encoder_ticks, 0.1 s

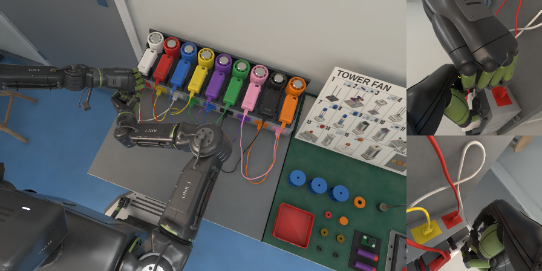R joints 93 6 -117 105 9 -58 -5, 525 111 89, 99 1 -10, -6 85 -53, 0, tips 18 40 106, 19 50 107, 7 45 63, -10 43 56, -22 42 51. L joints 110 46 -130 106 28 -2 14, 565 116 101, 73 -10 -67, 5 99 -10, 10, tips 18 -29 107, 18 -65 108, 6 -44 74, -10 -40 66, -22 -39 60. Torso joints 342. Base. Camera 174 -274 951, 30 10 -95, 34 -94 1
3112,2114,719,3238,2148,1387,1986,0,18,40,106,19,50,107,7,45,63,-10,43,56,-22,42,51,3304,2567,565,3249,2366,2024,2210,10,18,-29,107,18,-65,108,6,-44,74,-10,-40,66,-22,-39,60,342,0,0,2048

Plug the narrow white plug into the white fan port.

3112,2114,719,3238,2148,1387,1986,0,19,48,101,21,42,103,7,45,63,-11,43,56,-22,42,51,3304,2566,565,3249,2366,2023,2210,6,17,-33,107,18,-60,108,6,-44,73,-10,-40,65,-22,-39,60,342,0,0,2048
